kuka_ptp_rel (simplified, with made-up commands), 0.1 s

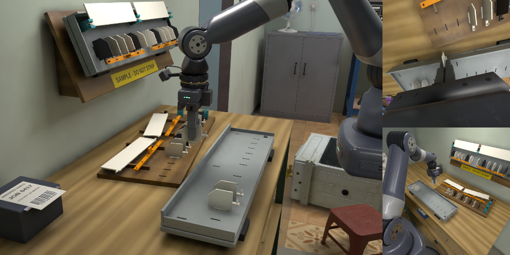R joints -30 51 65 0 64 27, 538 282 140, 0 0 -100, 7 -100 0, 1. Torso joints 530. Base. Camera 265 1096 467, 30 -89 -34, -94 -33 2

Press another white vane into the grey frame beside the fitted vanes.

PTP_REL {A1 -2.83, A2 -1.03, A3 2.25, A4 -0.03, A5 -1.00, A6 3.96}
GRIP(0.4)
